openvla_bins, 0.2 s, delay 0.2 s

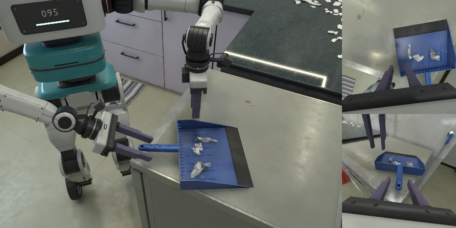R -71 106 875, 86 36 37, 3 69 -72, 62. L 80 -15 928, 2 73 69, 1 69 -73, 40. Camera 728, -2 -72 -69

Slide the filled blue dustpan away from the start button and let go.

103 121 121 128 128 128 123 128 128 128 128 128 128 79
